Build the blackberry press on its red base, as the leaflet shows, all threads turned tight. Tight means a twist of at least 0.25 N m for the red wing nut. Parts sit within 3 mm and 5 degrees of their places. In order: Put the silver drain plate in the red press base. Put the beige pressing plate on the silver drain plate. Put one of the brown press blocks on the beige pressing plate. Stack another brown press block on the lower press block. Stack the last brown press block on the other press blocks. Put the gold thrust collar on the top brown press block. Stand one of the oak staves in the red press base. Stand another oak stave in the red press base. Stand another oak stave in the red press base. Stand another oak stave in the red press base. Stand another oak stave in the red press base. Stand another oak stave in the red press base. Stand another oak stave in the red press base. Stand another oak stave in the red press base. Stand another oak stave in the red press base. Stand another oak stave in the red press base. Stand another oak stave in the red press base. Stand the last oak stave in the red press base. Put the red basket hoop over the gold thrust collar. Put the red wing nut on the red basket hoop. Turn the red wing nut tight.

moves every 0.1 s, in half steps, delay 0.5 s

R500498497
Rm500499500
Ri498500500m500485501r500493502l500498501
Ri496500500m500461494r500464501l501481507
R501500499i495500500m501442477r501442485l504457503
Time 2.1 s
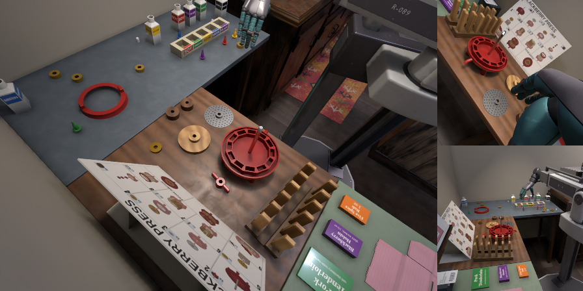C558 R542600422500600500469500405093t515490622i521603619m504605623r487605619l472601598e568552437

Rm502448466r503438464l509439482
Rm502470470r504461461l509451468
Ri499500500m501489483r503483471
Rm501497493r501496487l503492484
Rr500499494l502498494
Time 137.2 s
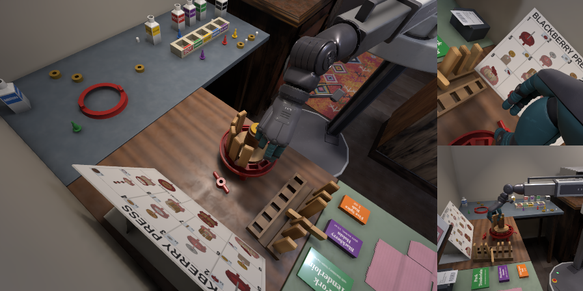C558 R549613318500600498455498411028t516526622i523570623m507569623r491531578l482531569e578563360

R590520468501518499500
R583520470501518499500
R564522477501514499500
R544520483501510499500
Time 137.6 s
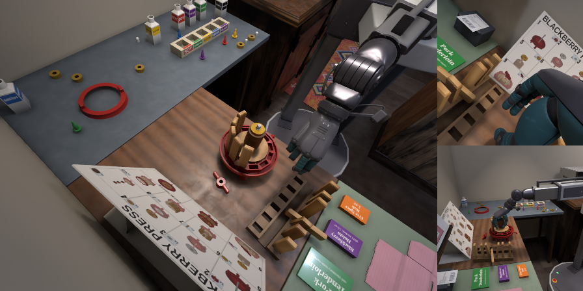C558 R569616311500600498443499418028t515526622i523569623m507569623r491531578l482532570e598565355

R522512490500506500500
R505504497
hold
hold
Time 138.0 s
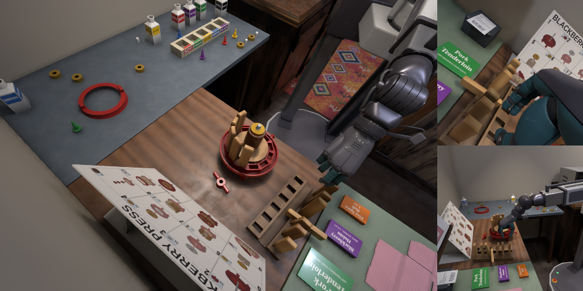C558 R588621305500600499432500427028t515526622i523569623m507569623r491531578l482532570e618569348

R499516499t500503500i501496500m500496500
R497530500500500497500t500504500i501495500m500494500
R497532500i500495500
R497526500t500504501i500494500m500494500
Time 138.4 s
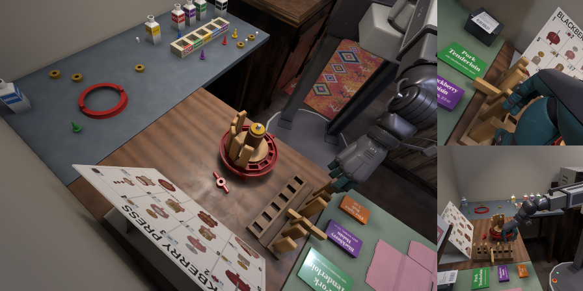C558 R594623303500600500428500430028t515526622i523569623m507569623r491531578l482532570e624571346

R500516500t500503500i500495499m500494500
R500506500t500504500i500495499m500494500
Rt500505500m500494500
Ri500499500m500494500
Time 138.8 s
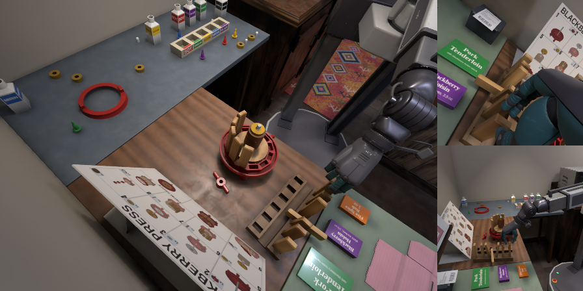C558 R594627303501600500428500430023t515528622i524567623m507566623r491531578l482532570e624573346

Rt500499500m499499500
Ri500499500m499500499
Ri500496499
Ri500495499
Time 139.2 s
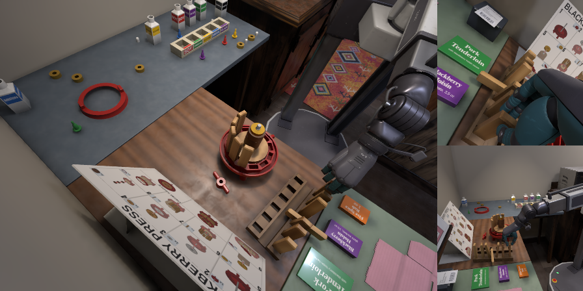C558 R594630303501600499428501430012t515532622i524560622m507559623r491531578l482532570e623576346

hold
Rt501508498i499499500m500497499
Rt502517495i498496499m500493497r500499496l501500498
Rt503524491i498492498m499489495l502499496
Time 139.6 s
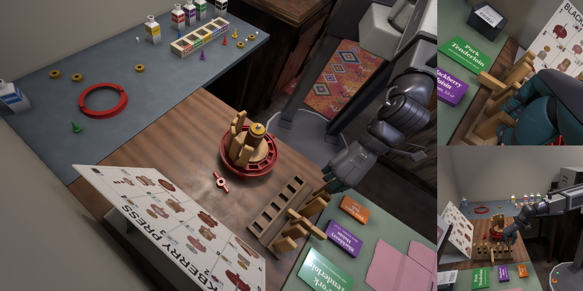C558 R594630303501600499428501430012t515531622i524559622m506558624r491531578l482532570e623576346

Rt503524490i498490496m499488494r500499496
Ri498489496r500499496l502499496
Rr500499496l501499496
Rr500499496l502499498
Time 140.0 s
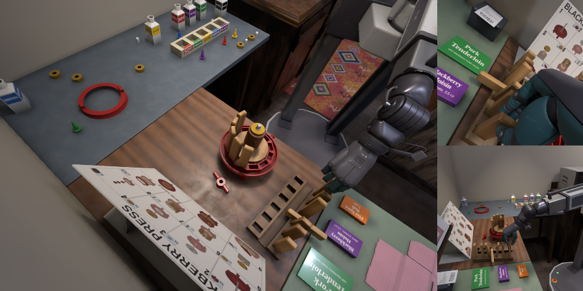C558 R594630303501600500428501430010t515532622i524557622m506557623r491531578l482532570e623576346

hold
hold
hold
Rm499488494
